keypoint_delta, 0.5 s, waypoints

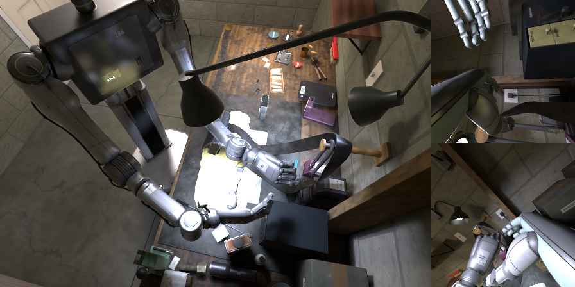R 96 773 258, 50 21 84, 86 0 -51, 108, tips 18 -7 148, 25 118 149, 5 119 150, -15 120 144, -33 118 125. L 268 833 338, 94 34 8, -22 40 89, 38, tips 17 -17 148, 18 -95 149, 8 -52 88, -12 -48 79, -26 -46 71. Camera 1886, -4 87 50, 100 5 0

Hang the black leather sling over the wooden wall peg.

R500500500497500502504500497t500499500i500499500m500500500r500500500l500500500 L486495498501498496499502504t500500500i500500500m500500499r500500499l500500500
